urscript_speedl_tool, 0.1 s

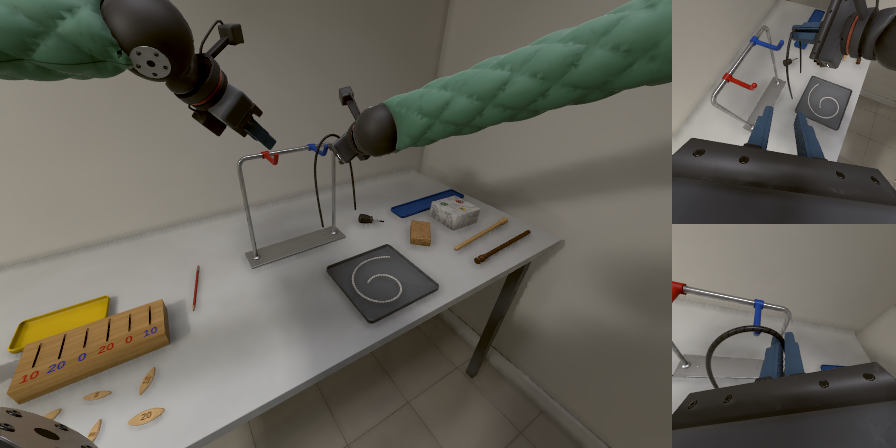R 17 203 685, -28 37 88, 75 -49 45, 5. L -133 137 508, 36 70 62, 72 22 -66, 30. Camera 549, 0 53 85, 100 0 0

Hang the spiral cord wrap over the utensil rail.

speedl(in_tool([0.037, 0.016, 0.138, 0.00, 0.00, 0.00]), a=5) # right
rq_move(255) # right
speedl(in_tool([-0.011, -0.001, -0.015, 0.00, 0.00, 0.00]), a=5) # left
rq_move(186) # left
